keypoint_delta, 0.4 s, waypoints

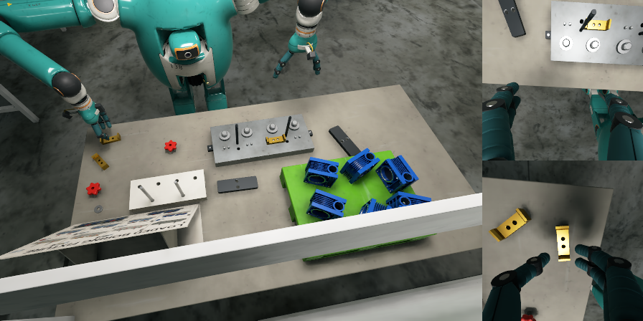R -529 757 573, 0 100 1, -29 -1 96, 38, tips 0 -28 145, 12 27 147, -12 27 147. L 188 600 709, 1 100 0, -99 1 -17, 126, tips 0 75 145, 12 -74 147, -12 -74 147. Base. Camera 822, -1 87 50, 100 1 0

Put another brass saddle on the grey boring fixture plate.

R502499500498501504501501496t500500500i500500500m500500500 L502501500500499500500500500 B497486500
